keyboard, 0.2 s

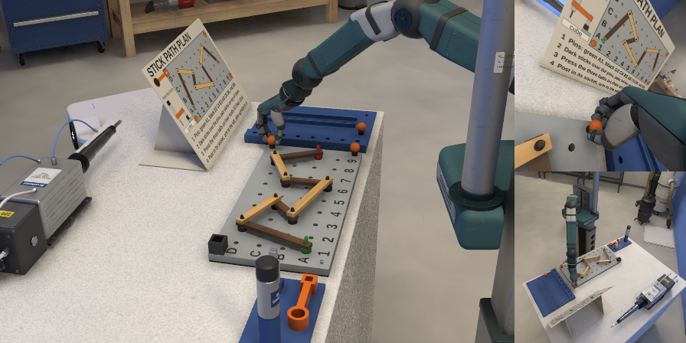R 8 827 1650, 0 100 0, -68 -1 73, 16, tips 15 29 124, 25 60 125, 5 60 124. Base. Camera 1774, -2 49 87, 100 4 0

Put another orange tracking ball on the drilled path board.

> r6 x15
